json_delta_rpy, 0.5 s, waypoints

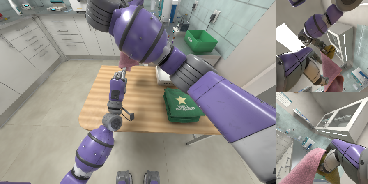R 646 0 1182, 59 -32 -74, 65 -35 67, 6, tips 16 32 123, 16 61 125, 6 46 63, -10 43 56. L 506 62 1006, 98 -15 -9, -8 5 -100, 34, tips 15 -13 124, 15 -80 126, 7 -44 74, -10 -40 66. Base. Head 0 52. Camera 161 0 1309, 62 0 -78, 0 -100 0

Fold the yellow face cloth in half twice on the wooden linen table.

{"right": {"position": {"x": 0.5, "y": 0.6, "z": 15.5}, "rotation": {"roll": -0.9, "pitch": -1.9, "yaw": 0.4}, "grip": 0.00, "thumb": {"thumb_x": 0.8, "thumb_y": 8.4, "thumb_z": -2.4}, "index": {"index_x": 1.0, "index_y": -7.7, "index_z": -2.5}, "middle": {"middle_x": 0.0, "middle_y": -0.2, "middle_z": -0.1}, "ring": {"ring_x": 0.0, "ring_y": 0.0, "ring_z": -0.1}}, "left": {"position": {"x": 13.5, "y": -23.3, "z": 15.7}, "rotation": {"roll": -2.2, "pitch": -11.3, "yaw": 6.0}, "grip": 0.37, "thumb": {"thumb_x": -0.1, "thumb_y": 1.4, "thumb_z": 0.0}, "index": {"index_x": 0.0, "index_y": -0.2, "index_z": 0.0}, "middle": {"middle_x": 0.0, "middle_y": 0.1, "middle_z": 0.0}, "ring": {"ring_x": 0.0, "ring_y": 0.0, "ring_z": -0.1}}, "base": {"forward": -0.1, "left": 0.0, "turn_left": 0.0}}
